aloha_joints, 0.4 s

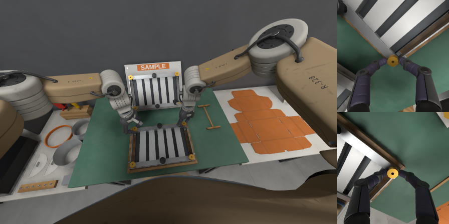R joints 98 5 -131 87 -50 10 -134, 397 -143 53, 0 0 -100, 59 -81 0, 24, tips 0 -21 146, 0 20 146. L joints 84 10 -105 79 -73 -3 120, 401 134 54, 0 0 -100, -77 64 0, 24, tips 0 20 146, 0 -20 147. Torso joints 606. Base. Camera 91 -10 606, 58 -8 -81, -14 -99 0
[1.470, 0.171, -1.837, 1.380, -1.274, -0.053, 2.098, 0.19, 0.000, 0.020, 0.146, 0.000, -0.020, 0.147, 1.709, 0.094, -2.282, 1.520, -0.875, 0.166, -2.333, 0.19, 0.000, -0.021, 0.146, 0.000, 0.020, 0.146, 0.606, 0.000, 0.000, 0.000]

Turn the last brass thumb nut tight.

[1.493, 0.164, -1.888, 1.390, -1.233, -0.027, 2.205, 0.04, 0.000, -0.005, 0.135, 0.000, 0.015, 0.128, 1.706, 0.089, -2.287, 1.515, -0.872, 0.166, -2.429, 0.04, 0.000, 0.004, 0.135, 0.000, -0.015, 0.129, 0.607, 0.000, 0.000, -0.001]
